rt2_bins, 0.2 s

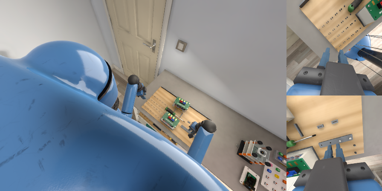R 424 -166 73, 5 2 -100, -11 -99 -3, 15. L 377 293 155, 20 -26 -95, -78 -62 0, 30. Base. Camera 79 43 874, 36 32 -88, 66 -75 0

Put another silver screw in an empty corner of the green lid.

0 128 115 115 127 137 144 215 128 128 128 128 128 128 173 128 128 128
